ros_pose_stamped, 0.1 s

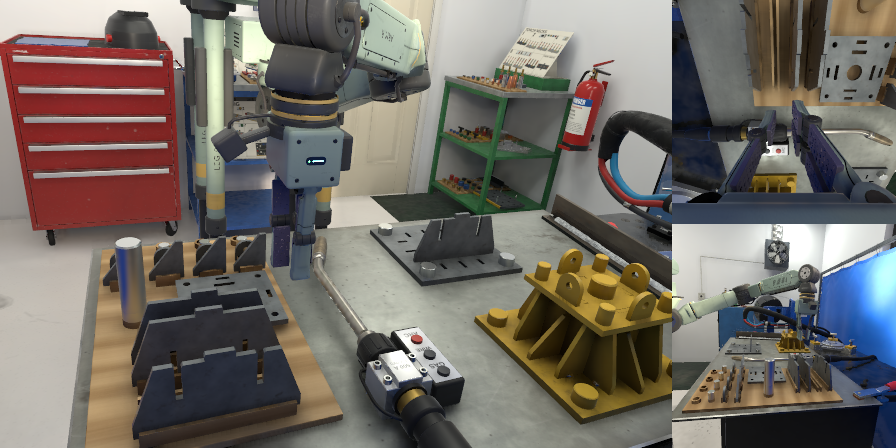R 813 -163 180, -1 0 -100, -100 1 1, 20. Base. Camera 1265 -314 432, -84 36 -40, 36 93 8
pose: {position: {x: 0.8131, y: -0.1629, z: 0.1800}, orientation: {x: 0.704, y: -0.710, z: -0.005, w: 0.005}}
gripper: {position: 0.0200}
base: {forward: 0.0000, left: 0.0000, turn_left: 0.000}

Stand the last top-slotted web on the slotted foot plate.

pose: {position: {x: 0.8415, y: -0.2101, z: 0.1734}, orientation: {x: 0.703, y: -0.711, z: -0.001, w: 0.002}}
